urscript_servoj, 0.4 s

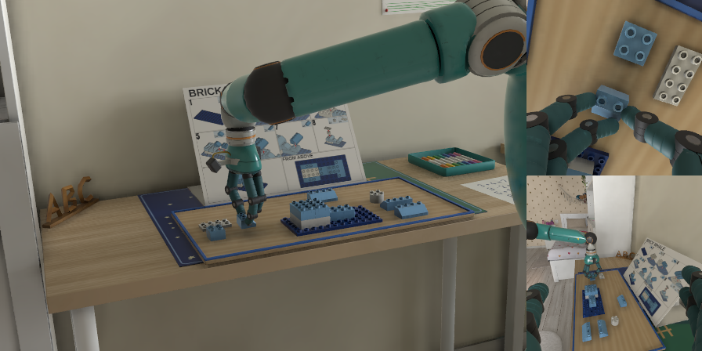R joints 27 58 6 134 107 -46 61, 397 -116 1121, 33 94 -12, 94 -32 6, 126, tips 0 -75 146, 12 74 147, -12 74 147. L joints 43 74 -35 85 -102 81 29, 466 472 791, 0 0 -100, 98 22 0, 12, tips 0 15 143, 12 -25 148, -12 -2 140. Torso joints 455. Base. Camera -735 942 1228, 89 -38 -27, -41 -91 -5
servoj([0.4709, 1.0086, 0.1082, 2.3374, 1.8741, -0.8065, 1.0710]) # right
rq_move(0) # right
set_thumb([0.000, -0.075, 0.146]) # right
set_index([0.012, 0.074, 0.147]) # right
set_middle([-0.012, 0.074, 0.147]) # right
servoj([0.7584, 1.2980, -0.6110, 1.4816, -1.7804, 1.4136, 0.5070]) # left
rq_move(231) # left
set_thumb([0.000, 0.015, 0.143]) # left
set_index([0.012, -0.025, 0.148]) # left
set_middle([-0.012, -0.002, 0.140]) # left
set_torso([0.455])
set_base([0.000, 0.000, 0.0000])

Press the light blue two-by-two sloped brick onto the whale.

servoj([0.8230, 1.3126, -0.6048, 1.7595, -1.7682, 1.5424, 0.7638]) # left
rq_move(255) # left
set_thumb([0.000, 0.001, 0.138]) # left
set_index([0.012, -0.001, 0.139]) # left
set_middle([-0.012, -0.004, 0.141]) # left
set_base([0.000, 0.000, -0.0001])
